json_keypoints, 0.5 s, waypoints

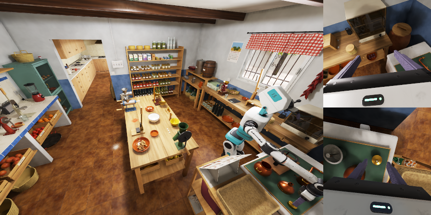R 582 -481 99, 8 -2 -100, -26 -97 0, 73. L 267 293 429, 36 61 -71, 86 -50 0, 128. Base. Camera 174 -1532 1172, -67 50 -55, 59 81 1
{"right": {"points": [572.2, -478.6, 218.3, 593.8, -436.1, 98.7, 569.8, -525.9, 98.7]}, "left": {"points": [224.7, 219.5, 513.4, 331.4, 255.9, 428.6, 203.4, 330.2, 428.7]}, "base": [0.0, 0.0, 0.000]}

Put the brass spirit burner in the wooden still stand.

{"right": {"points": [573.1, -478.6, 158.8, 595.2, -436.4, 39.3, 571.1, -526.3, 39.3]}, "left": {"points": [224.7, 219.6, 513.3, 331.3, 256.0, 428.5, 203.3, 330.2, 428.6]}}
